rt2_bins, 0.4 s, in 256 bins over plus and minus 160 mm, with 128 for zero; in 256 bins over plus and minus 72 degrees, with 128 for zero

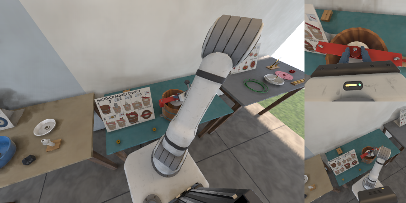R 397 -291 978, 70 9 -71, 12 -99 0, 35. Base. Camera -7 117 1564, 57 -27 -77, -43 -90 0

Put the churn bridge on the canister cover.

0 128 128 127 128 128 128 131 128 128 128
